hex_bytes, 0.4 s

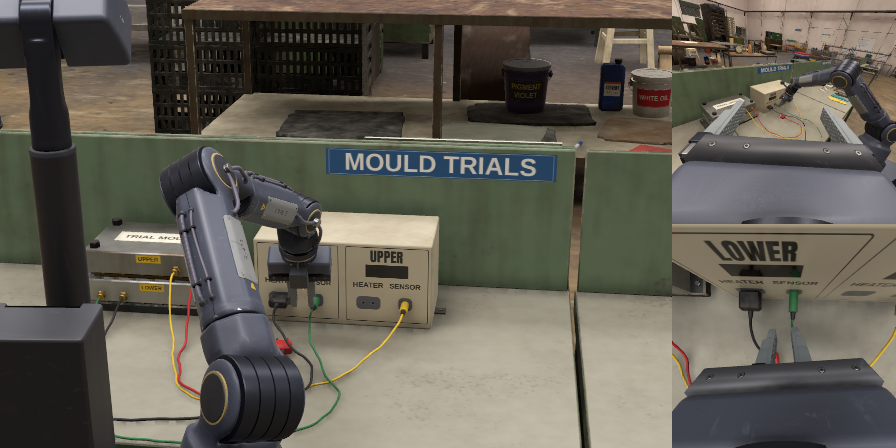R -73 838 1893, 2 91 42, 100 0 -5, 20. L -622 499 1586, 86 7 51, 51 -4 -86, 110. Base. Camera 921, 0 34 94, 100 1 0

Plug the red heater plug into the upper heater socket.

65B73E97C8677F5754B4B7FF7FA805800800800000800800800
